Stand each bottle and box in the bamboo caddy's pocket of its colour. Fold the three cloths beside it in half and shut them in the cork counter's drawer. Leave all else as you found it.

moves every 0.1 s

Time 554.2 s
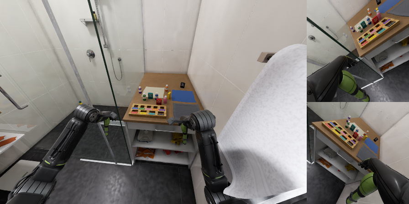C535 R537610341500600500505500600096t515488623i521606624m504606625r487607622l472604602e558621275 L435618359500600500494500400096t515512623i521394624m504394625r487393622l472396602e399608278 E502535

R501499499 L501499499
E491498
E468494
E435489
E401483
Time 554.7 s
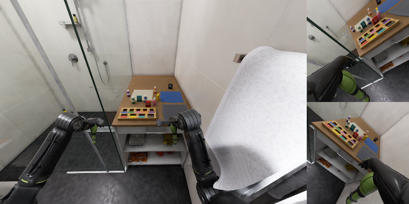C533 R518611346500600500489500599096t515488623i521606624m504606625r487607622l472604602e549622285 L414618346500600500511500401096t515512623i521394624m504394625r487393622l472396602e393609261 E493533

L501498499 E376479
E364476
E366476
E381479
E409484
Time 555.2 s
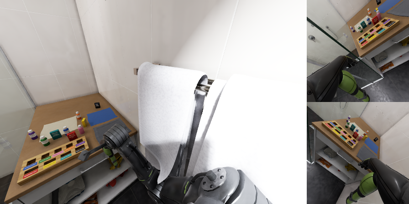C526 R439613332500600500428500569096t515488623i521606624m504606625r487607622l472604602e502625305 L359621266500600500572500431096t515512623i521394624m504394625r487393622l472396602e397611187 E453526

E445490
hold
hold
hold
hold
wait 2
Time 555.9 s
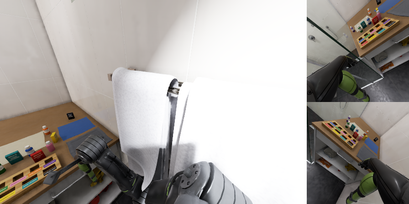C524 R425614323500600500419500558096t515488623i521606624m504606625r487607622l472604602e492625305 L355621246500600500581500441096t515512623i521394624m504394625r487393622l472396602e403612173 E445525

L507506494
L514515488499500499500
L519524481498500498500
L523530477498500498500
L526532476499500498500
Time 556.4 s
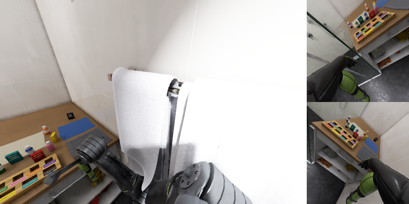C524 R425614323500600500419500558096t515488623i521606624m504606625r487607622l472604602e492625305 L362631238502600498581497441096t515512623i521394624m504394625r487393622l472396602e411616163 E445525

L526532476499500498500
L525532476498500498500
L525532476498500497500
L525532475498500497500
L525532475498500498500
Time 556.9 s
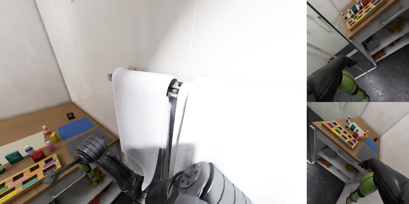C524 R425614323500600500419500558096t515488623i521606624m504606625r487607622l472604602e491625305 L376650225507600496581492442096t515512623i521394624m504394625r487393622l472396602e426618147 E445525

L525531476498500498500
L526532476498500498500
L525532476498500498500
L525532476498500498500
L525532476498500498500
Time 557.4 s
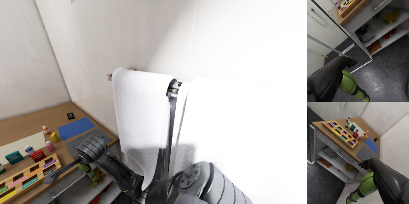C524 R425614323500600500419500558096t515488623i521606624m504606625r487607622l472604602e491625305 L389668211511599492580487442096t515512623i521394624m504394625r487393622l472396602e442615135 E445525

L525531477498500497500
L520524481
L514516487499500499500
L507508493
hold
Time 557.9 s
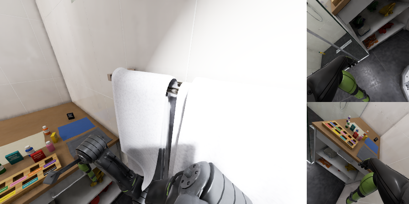C524 R425614323500600500419500558096t515488623i521606624m504606625r487607622l472604602e491625305 L397680202514599490580483442096t515512623i521394624m504394625r487393622l472396602e450613130 E445525

hold
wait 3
L502498501
hold
L501498501
hold
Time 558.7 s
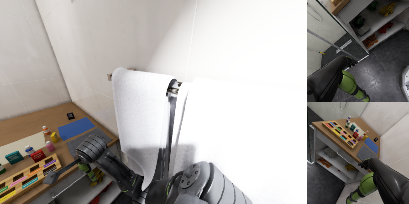C524 R425614323500600500419500558096t515488623i521606624m504606625r487607622l472604602e491625305 L398679202514599490580483443096t515512623i521394624m504394625r487393622l472396602e451613130 E445525

hold
B500501500
B500508500
B500522500
B500535500
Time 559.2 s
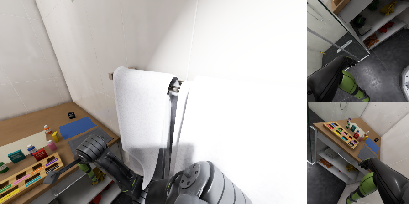C525 R424614323499600499419500559096t515488623i521606624m504606625r487607622l472604602e490625304 L397678201513599489580483443096t515512623i521394624m504394625r487393622l472396602e450613129 E445525

B500542500
B500541500
B500533500
B500519500
B502505501
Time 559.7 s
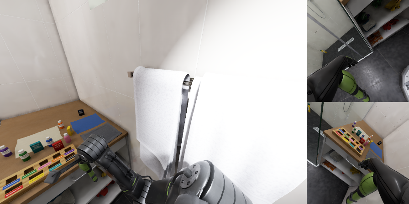C524 R426614325500600501419500558096t515488623i521606624m504606625r487607622l472604602e493625308 L399680204514599490580483442096t515512623i521394624m504394625r487393622l472396602e452613133 E445525

B509497506
B519496513
B529496521
B539496527
B546495533
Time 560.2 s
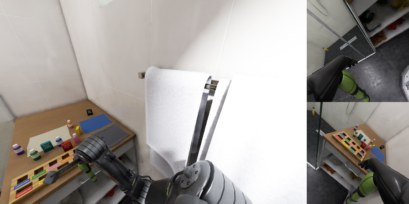C524 R424614324500600500419500558096t515488623i521606624m504606625r487607622l472604602e493625304 L397679203514599490580483443096t515512623i521394624m504394625r487393622l472396602e450613130 E445525

B552495537
B556495540
B559494541
B559494542
B557494541
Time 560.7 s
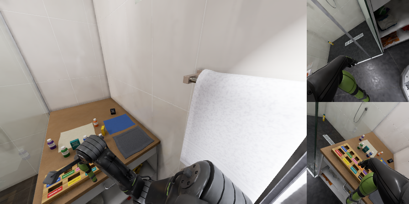C525 R425614323500600500419500558096t515488623i521606624m504606625r487607622l472604602e495625302 L397679202514599490580483443096t515512623i521394624m504394625r487393622l472396602e451613128 E445525

B554494538
B549495534
B542496530
B533496524
B523497517
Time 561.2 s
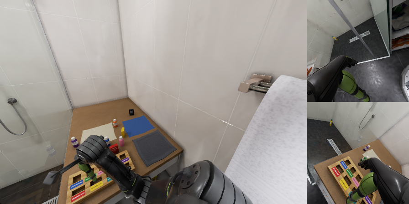C525 R426614323500600500419500558096t515488623i521606624m504606625r487607622l472604602e494625303 L398679202514598490580483443096t515512623i521394624m504394625r487393622l472396602e452613128 E445525

B514498510
hold
hold
hold
hold
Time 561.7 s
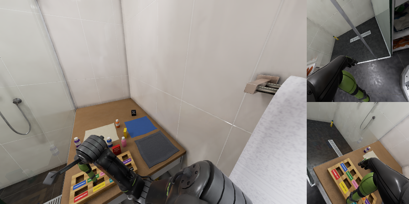C524 R425614323500600500419500558096t515488623i521606624m504606625r487607622l472604602e491625305 L397679202514599490580483442096t515512623i521394624m504394625r487393622l472396602e450613130 E445525

hold
hold
hold
hold
hold
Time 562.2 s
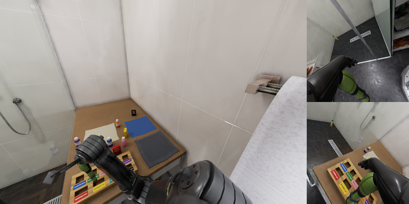C524 R425614323500600500419500559096t515488623i521606624m504606625r487607622l472604602e491625305 L397679202514599490580483442096t515512623i521394624m504394625r487393622l472396602e451613130 E445525

E506504
E526516
E556535
E583551
E594557
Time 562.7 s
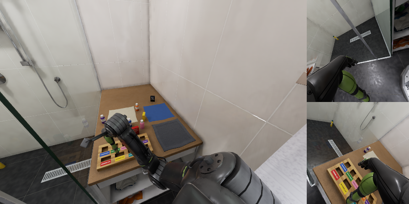C533 R451611339500600500436500577096t515488623i521606624m504606625r487607622l472604602e510622305 L394676229511599487563483425096t515512623i521394624m504394625r487393622l472396602e427610145 E459534

E583550
E554532
hold
hold
hold
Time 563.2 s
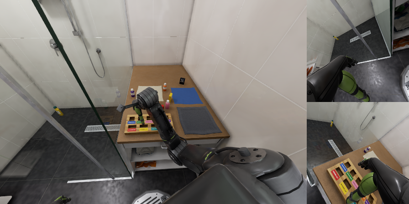C541 R478608348500600500456500590096t515488623i521606624m504606625r487607622l472604602e528619301 L397673255507599485543483411096t515512623i521394624m504394625r487393622l472396602e409607166 E473542

hold
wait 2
R508500507t500505501i500495501m500494500r500494500l500496502e510498507
R515501515t500512501i500488501m500488500r500488500l500491505e522496514
R522501523t500512501i500486501m500488500r500488500e532493518
R527501528t500512500i500489500m500488500r500488500l501494503e532492516
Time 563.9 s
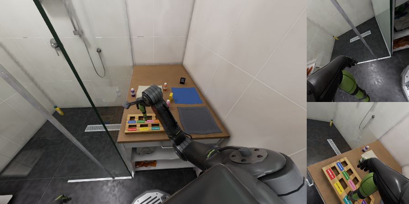C541 R484608354500600500456500590081t515499624i521594626m504596625r488596622l472597606e536617306 L397673255507599485543483411096t515512623i521394624m504394625r487393622l472396602e409607166 E473542

R529502530t500512500i500489500m500488500r500488500l501491503
R528502529t500505500i500499500m500499500r500494500
R528501529t501516500i500492500m500496500r500495500l500493501
R528501529t500504500i500498500m500498500
R528502529t501516498i500491499m500493499
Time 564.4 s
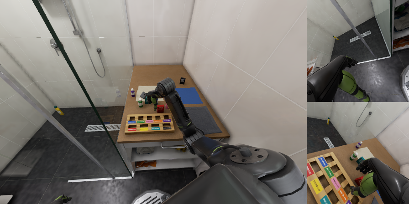C541 R499610370500600500456500590054t516515625i521582626m504586625r488584622l473586609e548614310 L397673255507599485543483411096t515512623i521394624m504394625r487393622l472396602e409607166 E473542

R529502530t499495500i500501500m500497500
R529501530
R528501529i500503500
R527504529500501500500t500497500
R526506528
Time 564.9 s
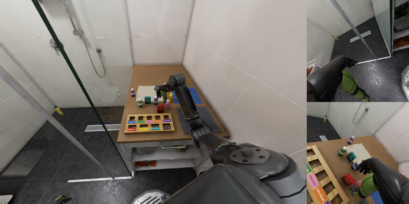C541 R514611387500600500457500590057t515511625i521583625m504583625r488583622l473586609e555610314 L396673255507599485543483411096t515512623i521394624m504394625r487393622l472396602e409607166 E473542

R525509528
R523512527
R518511521
R512508514
R506504506
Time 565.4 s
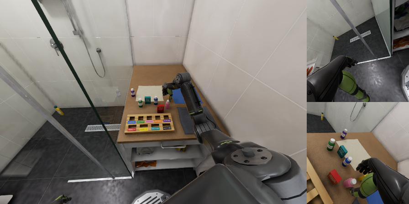C542 R525617399500600499457501590057t515511625i521583625m504583625r488583622l473586609e559606317 L396673255507599484543483411096t515512623i521394624m504394625r487393622l472396602e409607166 E473542

R502500501
hold
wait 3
R500498498
hold
hold
